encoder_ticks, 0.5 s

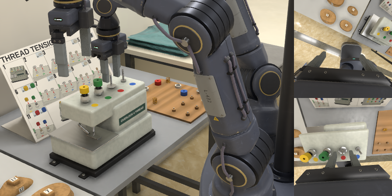R joints -35 30 -29 83 -6 74 31, 493 -152 232, 0 0 -100, -33 -94 0, 40. L joints -16 14 4 62 -21 110 14, 424 222 430, 0 0 -100, 0 -100 0, 110. Torso joints 400. Base. Camera -12 1118 808, 27 -86 -43, -96 -28 -3
1646,2384,1723,2990,1975,2890,2401,40,1865,2205,2096,2755,1808,3299,2207,110,400,0,0,2048

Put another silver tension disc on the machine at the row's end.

1652,2224,1692,3082,1907,2930,2352,40,1865,2206,2096,2755,1808,3299,2207,110,400,0,0,2048
